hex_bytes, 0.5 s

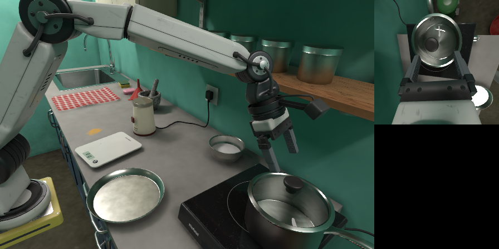R 203 264 382, 40 88 -25, -72 13 -68, 68. Camera 534, 1 46 89, 100 -3 0

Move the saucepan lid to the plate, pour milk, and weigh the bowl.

7AB7168BE7AF80E597000
